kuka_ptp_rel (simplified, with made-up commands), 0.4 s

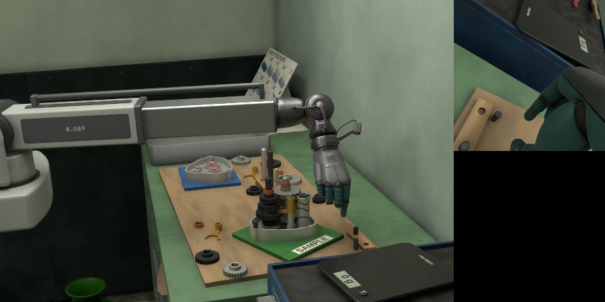R joints 14 91 288 -31 -84 87, 814 -284 109, 10 8 -99, -13 -99 -9, 11, tips 15 27 122, 15 69 123, 6 36 87, -9 31 78, -19 32 70. Torso joints 680. Base. Camera 305 -1556 695, 18 93 -31, 98 -20 -4

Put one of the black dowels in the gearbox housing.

PTP_REL {A1 1.47, A2 -3.57, A3 -4.1, A4 -1.62, A5 11.47, A6 -0.97}
GRIP(11.1)
